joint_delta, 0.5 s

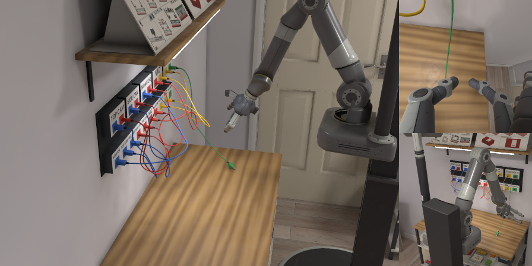R joints 4 24 -3 134 -17 -11 97, 579 -51 962, 51 -2 -86, 13 -99 10, 21, tips 0 -28 174, 30 124 158, 0 17 175, -30 123 158. Torso joints 826. Base. Camera -7 1846 1852, 32 -85 -42, -93 -36 1

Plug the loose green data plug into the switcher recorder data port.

R480572557410489827542512t500498502i500500500m500510503r500501499 B500500500
